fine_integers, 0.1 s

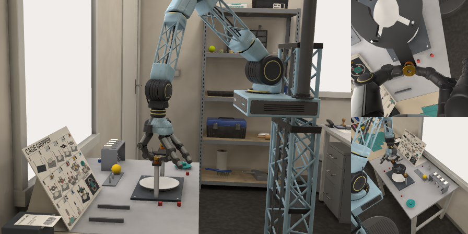R 539 330 158, 1 0 -100, -87 50 -1, 22, tips 0 -25 157, 30 126 155, 0 21 159, -30 118 163. Base. Camera 516 1873 574, -3 -99 -15, -100 2 3
53936,33023,15751,-15736,27164,-98,2220,0,-2469,15706,3034,12581,15516,0,2081,15932,-3035,11845,16251,0,0,0

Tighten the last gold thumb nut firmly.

53988,32997,15822,-9373,29979,-110,709,0,-1057,15000,3034,12590,15505,0,-306,14625,-3034,12094,16034,2,1,-4
